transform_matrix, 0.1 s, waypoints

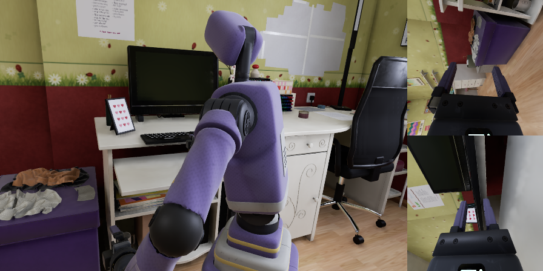R 366 -342 729, 65 -76 -8, -5 6 -100, 30. L 336 210 591, 77 -60 -19, -15 11 -98, 68. Camera -72 680 1062, 34 -90 -27, -93 -36 6
right matrix: -0.761 -0.051 0.647 0.366 -0.649 0.057 -0.759 -0.342 0.002 -0.997 -0.076 0.729; gripper: 0.030
left matrix: -0.614 -0.155 0.774 0.336 -0.790 0.115 -0.603 0.210 0.004 -0.981 -0.193 0.591; gripper: 0.068

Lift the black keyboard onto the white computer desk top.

right matrix: -0.761 -0.112 0.639 0.368 -0.649 0.132 -0.749 -0.347 -0.001 -0.985 -0.173 0.739
left matrix: -0.614 -0.151 0.775 0.336 -0.789 0.110 -0.604 0.210 0.006 -0.982 -0.187 0.592
